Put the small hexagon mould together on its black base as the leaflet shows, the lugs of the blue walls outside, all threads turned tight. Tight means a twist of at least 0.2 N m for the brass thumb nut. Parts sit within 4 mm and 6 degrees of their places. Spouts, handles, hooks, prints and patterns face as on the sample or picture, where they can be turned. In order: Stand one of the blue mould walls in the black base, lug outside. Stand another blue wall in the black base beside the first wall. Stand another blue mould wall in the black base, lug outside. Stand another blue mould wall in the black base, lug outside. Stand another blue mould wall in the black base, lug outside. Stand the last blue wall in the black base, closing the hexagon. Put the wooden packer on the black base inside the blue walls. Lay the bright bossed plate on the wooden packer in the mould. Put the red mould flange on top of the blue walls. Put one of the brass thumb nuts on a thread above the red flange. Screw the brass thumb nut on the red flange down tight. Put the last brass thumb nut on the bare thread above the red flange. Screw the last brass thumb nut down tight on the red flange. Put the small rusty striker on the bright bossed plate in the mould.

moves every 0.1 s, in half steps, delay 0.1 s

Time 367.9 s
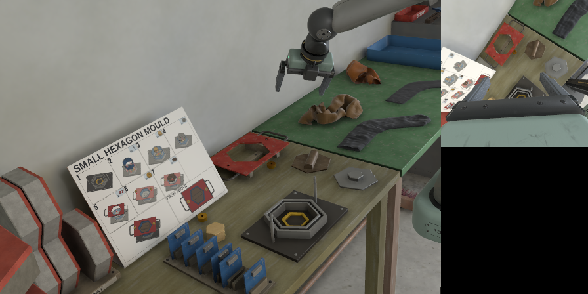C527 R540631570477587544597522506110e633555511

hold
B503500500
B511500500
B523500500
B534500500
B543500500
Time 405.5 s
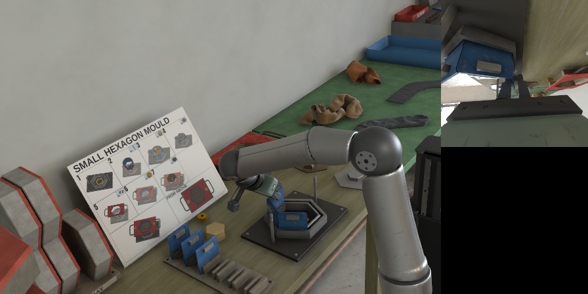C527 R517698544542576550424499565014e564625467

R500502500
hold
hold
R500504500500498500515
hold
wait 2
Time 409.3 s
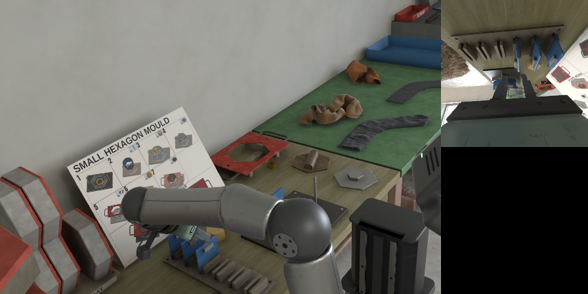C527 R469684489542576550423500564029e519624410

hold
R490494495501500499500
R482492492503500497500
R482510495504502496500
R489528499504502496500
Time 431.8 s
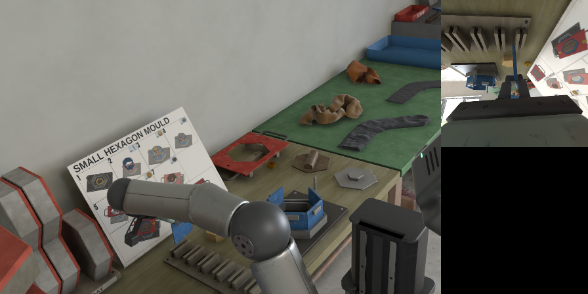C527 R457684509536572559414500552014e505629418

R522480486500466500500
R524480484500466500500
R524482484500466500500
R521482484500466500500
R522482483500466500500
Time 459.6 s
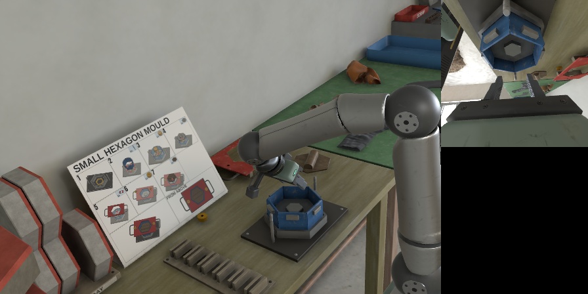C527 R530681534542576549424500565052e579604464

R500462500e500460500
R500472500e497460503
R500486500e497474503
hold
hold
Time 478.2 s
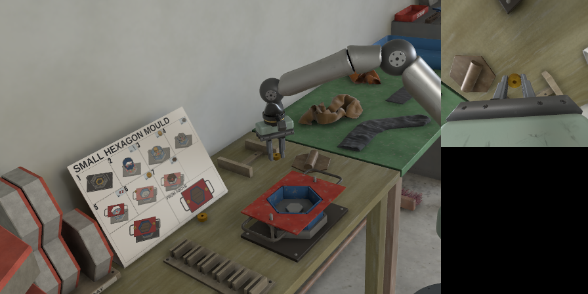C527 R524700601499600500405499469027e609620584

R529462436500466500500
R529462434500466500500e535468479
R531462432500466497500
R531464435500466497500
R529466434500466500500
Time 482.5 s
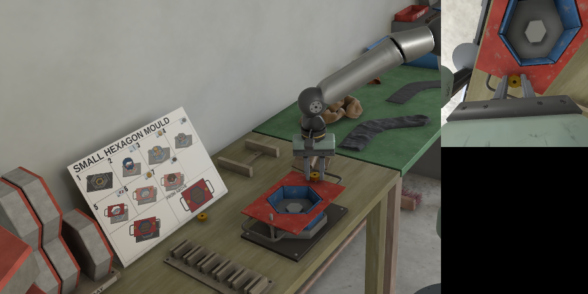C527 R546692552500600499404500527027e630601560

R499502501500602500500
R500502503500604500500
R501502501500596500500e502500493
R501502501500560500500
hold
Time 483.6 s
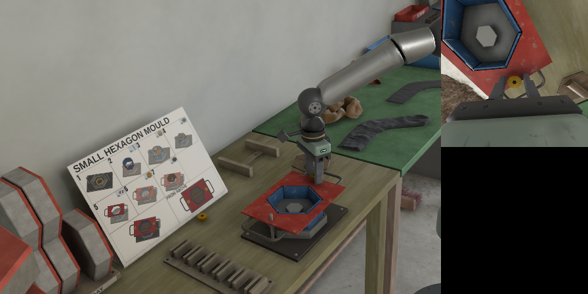C527 R546692553500600500467500594039e630601557

R500500500500474500500
R500500500500430500500
R500500500500400500500
R501498501500392500500
R501498501500390500500e500502518
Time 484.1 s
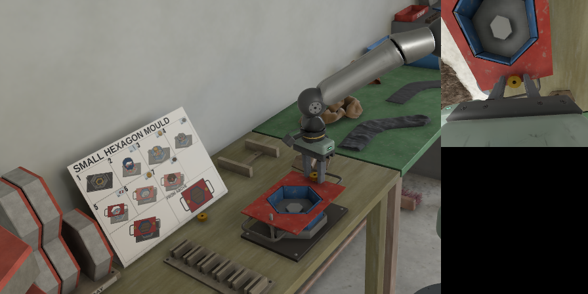C527 R546692553500600500429500570039e630601558

R500500500500390500500
R500502500500390500500
R500500497499390499500
R500500500499390499500e497504521
R499500501500392500500
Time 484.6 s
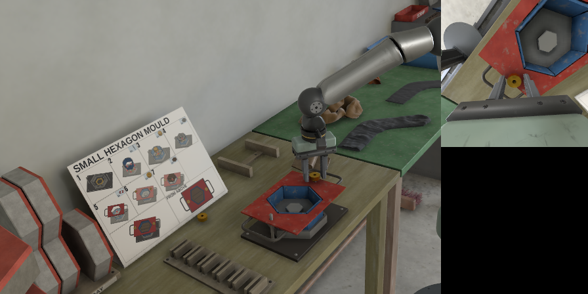C527 R546692553500600500404500473039e630601562

R501500501500392500500
R500500500500390500500e500504521
R500500500500390500500
R500500500500392500500
R501500499500392500500e499506525
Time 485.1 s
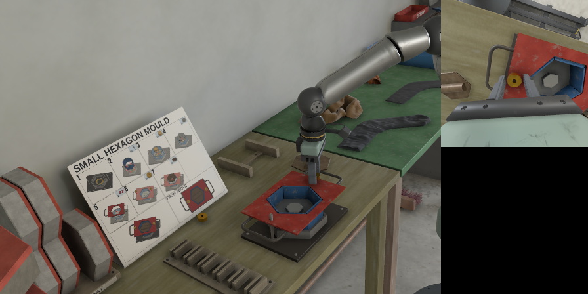C527 R546692553500600500475500403039e630602567

R501500501500390500500
R500500503500390500500
R500500500500392500500e495512531
R500500500500390500500
R500500500500390500500
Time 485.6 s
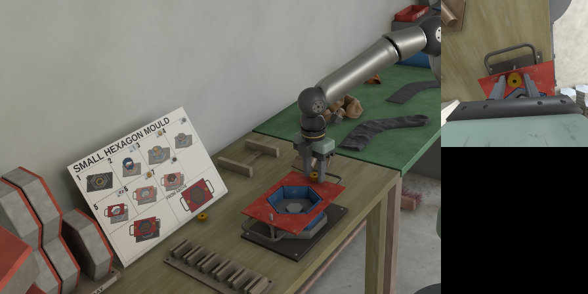C527 R546692553500600500571500430039e629605575

R500500500500392500500e492516539
R499500501500392500500
R500500500500390500500e490524546
R500500497500390500500
R501500501500392500500
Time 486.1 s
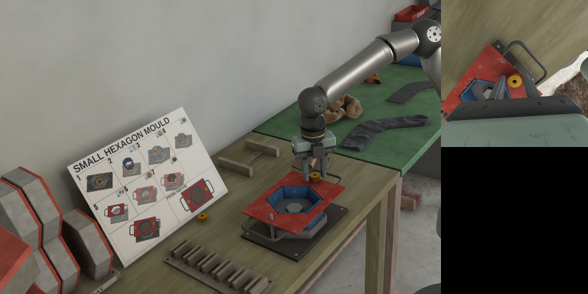C527 R546692553500600500596500526039e627609586

R500500500500392500500e487532549
R500500500500390500500
R499500501500390500500
R500500500500392500500
R500500500500392500500e481548544
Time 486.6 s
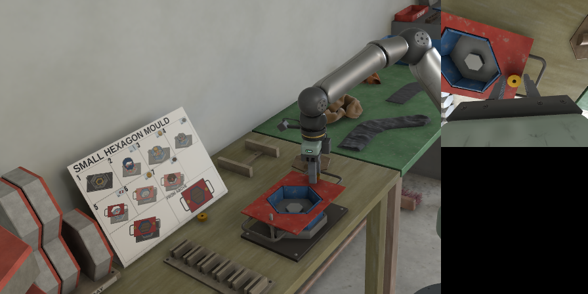C527 R546691553500600500525500597039e623618598

R500500500500416500500
R500502500500460500500
R501500499500490500500
R500500500
hold
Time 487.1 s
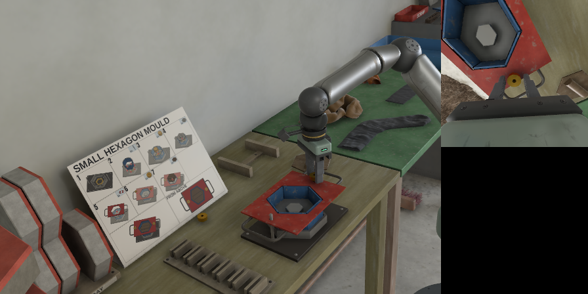C527 R546691553500600500467500594039e620626605

R499500499500500500461
hold
hold
hold
R500500500500524500500
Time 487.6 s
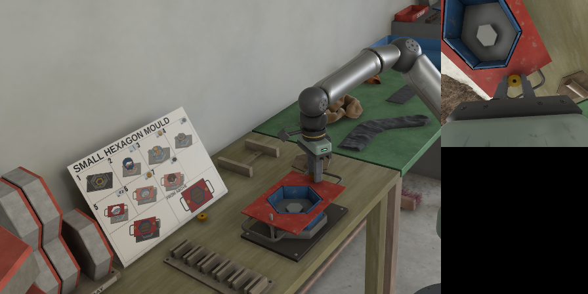C527 R546691553500600500467500594027e620626605

R500500500500566500500
R500500500500594500500
R500500500500602500500
R500500500500602500500
R500500503500602500500e514466461
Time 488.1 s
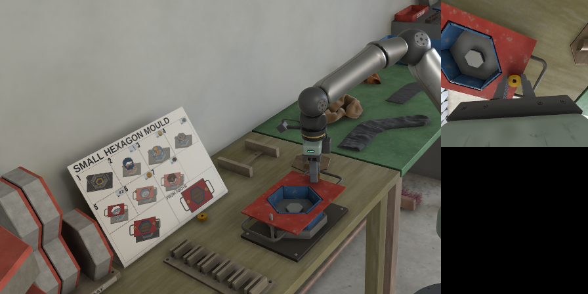C527 R546691553500600500537500593027e623618598

R500500503500602500500
R501502501500602500500
R501502501500604500500
R501502501500604500500e509480459
R501502501501602499500
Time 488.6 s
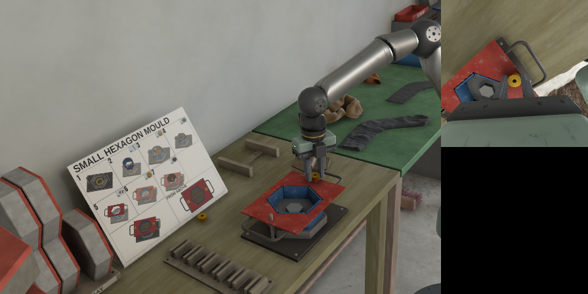C527 R546692553500600500598500520027e627609585

R501502501501602499500
R501502501500602500500
R501502501500602500500e503488470
R501502501501602499500
R501502501501602499500
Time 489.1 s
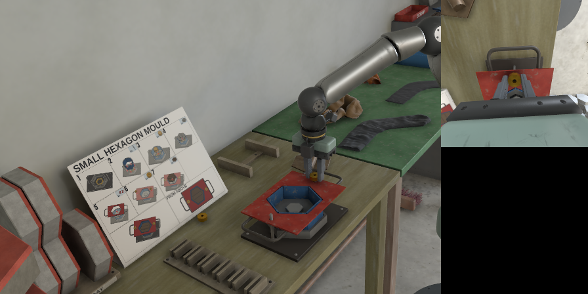C527 R546692553500600500572500430027e629605575

R501502501500602500500
R501502501500602500500e501494480
R501502501500604497500
R501502501499602499500
R501502501500602500500
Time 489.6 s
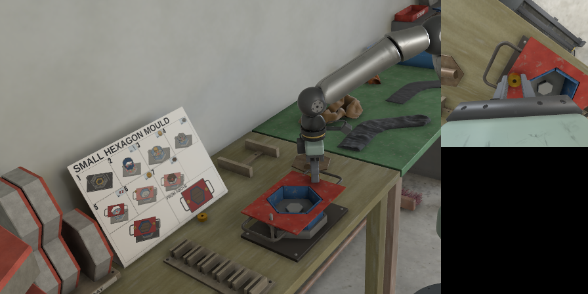C527 R546692553500600500481500402027e630602568

R501502501500602500500
R501502501500602500500e499498487
R501502501500604500500
R501502501500604500500
R500502500500602500500
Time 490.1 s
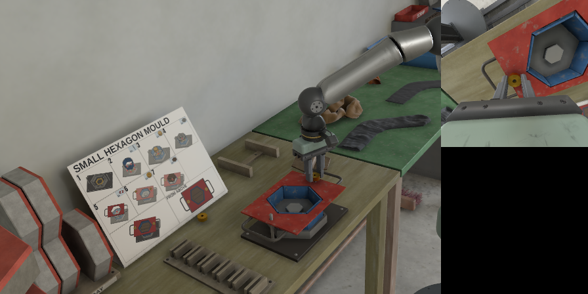C527 R546692553500600500408500461027e630601563

R500502500500602500500
R500502500500602500500e500498492
R501502501500602500500
R500502503500604500500
R501502501500604500500
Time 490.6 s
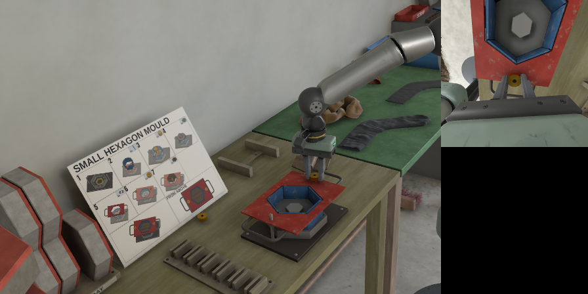C527 R546692553500600500416500554027e631601559

R499502501500602500500
R499502501500578500500
R499502501500538500500
hold
hold
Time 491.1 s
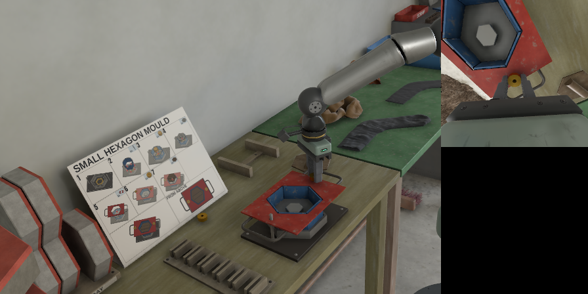C527 R546692553500600500467500594027e630600556

R500502503500500500512
hold
hold
hold
R500498497500490500500
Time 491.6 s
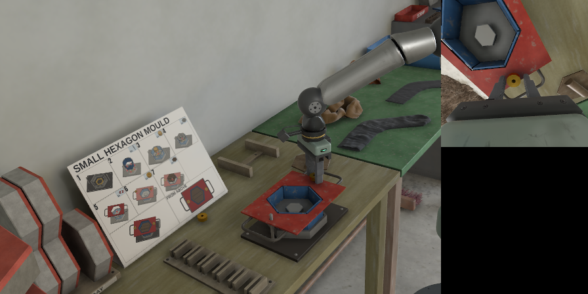C527 R546692553500600500468500595039e630600556

R499498499500452500500e502500511
R500500500500412500500
R501502501500394500500
R501500499500390500500
R500500500500390500500e500502518
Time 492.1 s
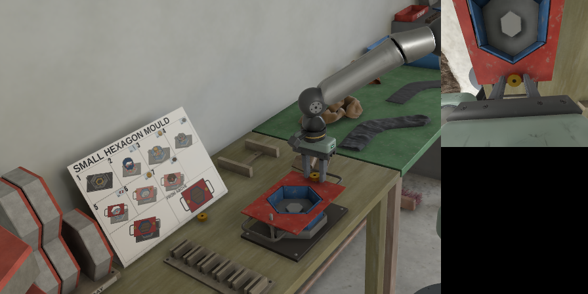C527 R546692553500600500416500554039e630600558

R499500499500392500500
R500500500500392500500
R500500500500390500500
R500500500500390500500e497504521
R500500500500390500500
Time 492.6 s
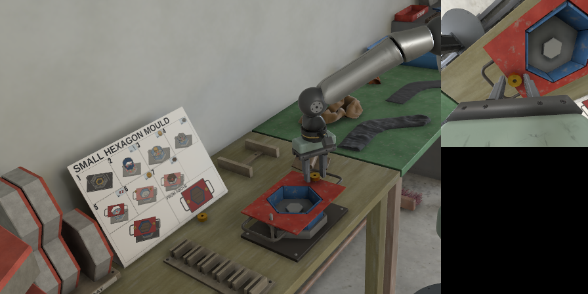C527 R546692553500600500411500455039e630601562

R500500500500390500500
R500500500500390500500
R500500500500392500500e496508525
R500500500500392500500
R500500500501390499500
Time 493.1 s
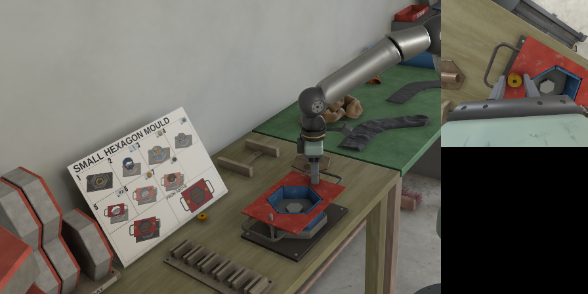C527 R546692553500600500494500400039e630602568

R500500500501390499500
R500500500500392500500e495510531
R500500500500390500500
R500502500500390500500
R500500500500390500500e494516538
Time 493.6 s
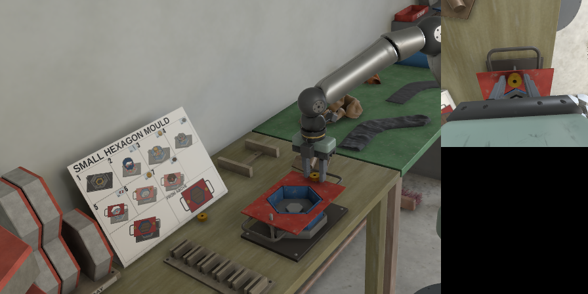C527 R546692553500600500584500446039e629605575

R501500501500392500500
R500500500500392500500
R499500499500392500500e488524546
R499500501500390500500
R501502501500390500500
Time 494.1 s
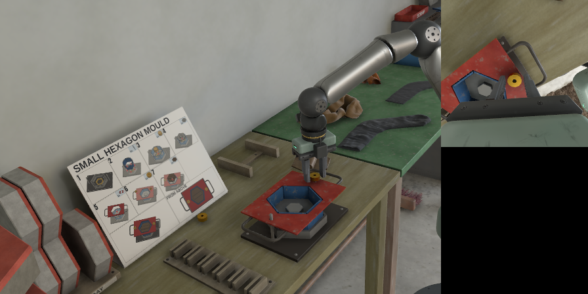C527 R546692553500600500589500545039e627610586

R500502497500392500500e486536547
R500500500500392500500
R500500500500390500500
R500500500500392500500
R499502501500400500500e479544540
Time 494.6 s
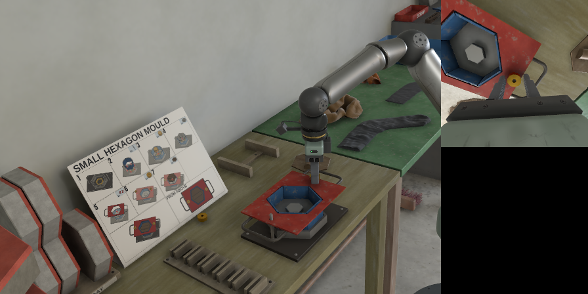C527 R546692553499600500505500600039e623619599

R500500500500438500500
R500500500500478500500
hold
hold
R501500499500500500461
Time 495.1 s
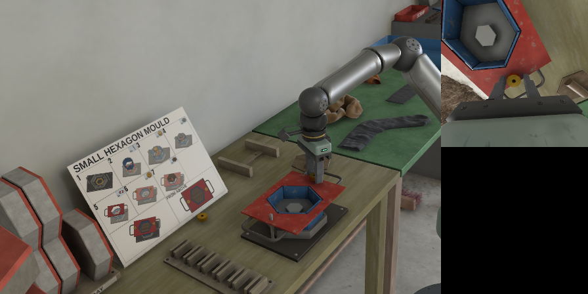C527 R546692553499600500467500595039e621625605

hold
R499500501
hold
R499500501500508500500
R499500501500544500500
R499500501500584500500
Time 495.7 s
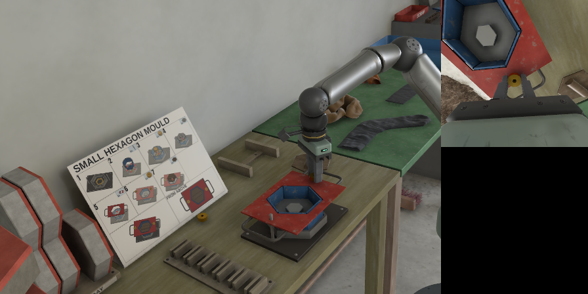C527 R546692553499600500469500595027e621625604

R499500501500600500500
R499500501500604500500e515464460
R499500501500606500500
R499500501500604500500
R500500503500604500500
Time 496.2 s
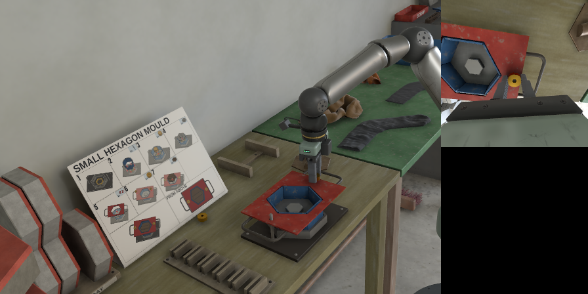C527 R546692553500600500555500584027e625615594

R500500503500604500500
R500500503500604500500e508476461
R500500503500602500500
R500500503500602500500
R500500503501604499500
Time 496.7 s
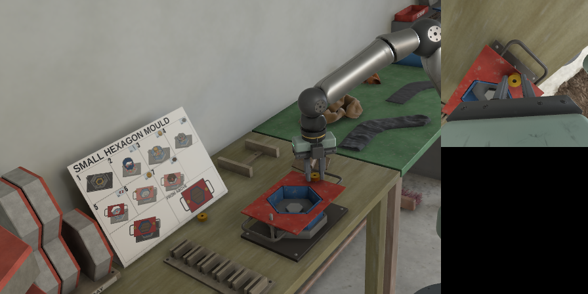C527 R546692553500600500600500501027e628608582

R500500503501604499500e505488466
R501500501500604500500
R501502501500604500500
R501502501500602500500
R501502501500602500500e501494480
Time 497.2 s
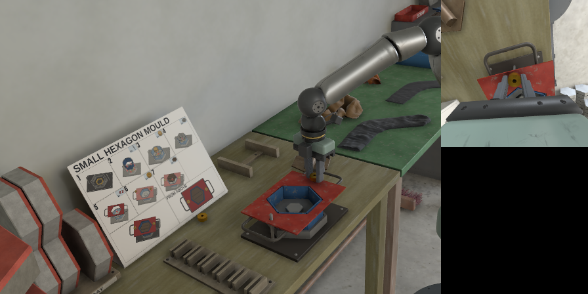C527 R546692553500600500556500417027e629604572

R501502501499602499500
R501502501499602499500
R501502501500604500500
R501502501500604500500
R501502501499602499500e499498487
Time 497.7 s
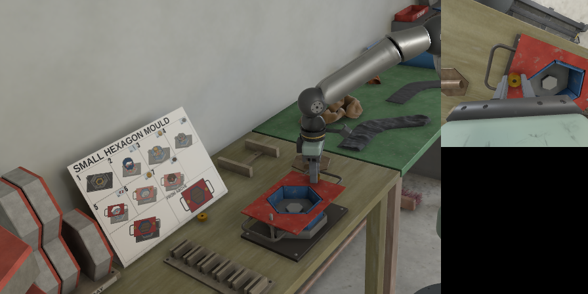C527 R546692553500600500462500407027e630602566

R501502501499602499500
R501502501500602500500
R500502500500602500500
R500502500500604500500e501498489
R500502500500602500500
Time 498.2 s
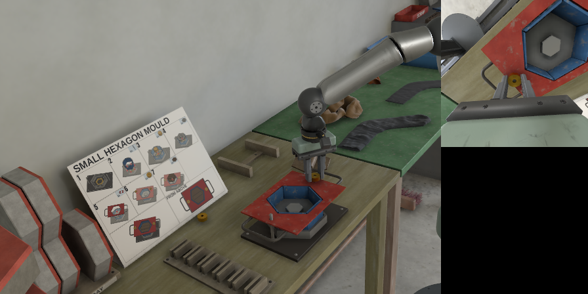C527 R546692553500600500402500480027e630601561

R500502500500602500500
R500502500500604500500
R500502500500602500500
R500502500500602500500e499500493
R499502501500596500500
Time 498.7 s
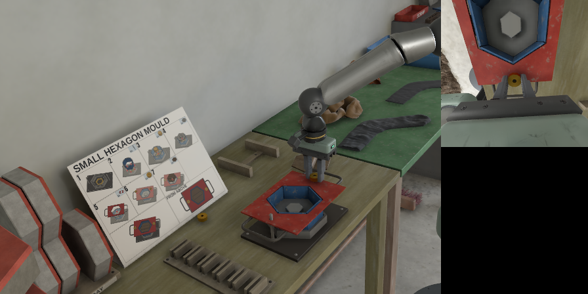C527 R546692553500600500429500570027e631600557

R499502501500560500500
hold
hold
hold
R499502501500500500512
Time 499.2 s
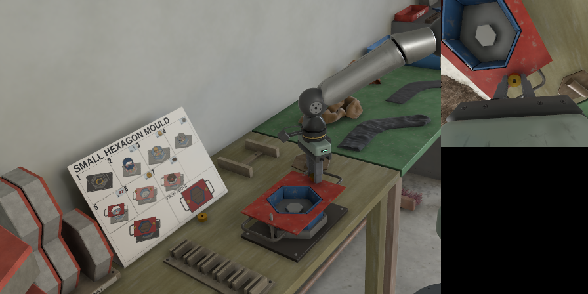C527 R546692553500600500468500595027e631600556

hold
hold
hold
R500498500500474500500
R500498500500430500500
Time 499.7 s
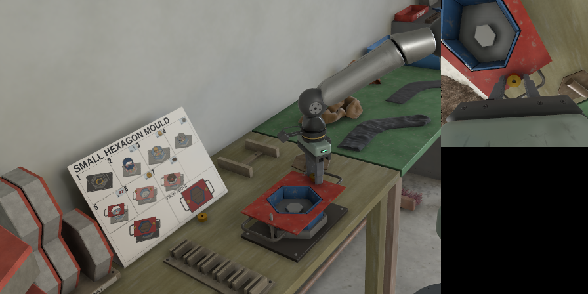C527 R546692553500600500466500594039e630600556

R500500500500400500500
R500500500500390500500e499502517
R500500500500390500500
R500500500500390500500
R501500499500390500500
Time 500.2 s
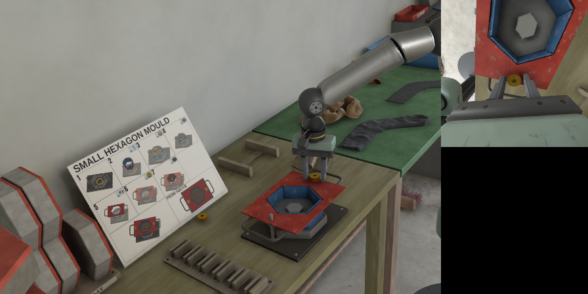C527 R546692553500600500404500526039e630601559

R500500500500392500500e499504520
R500502500500392500500
R500502500500390500500
R501500499500390500500
R500500500500390500500e496504522
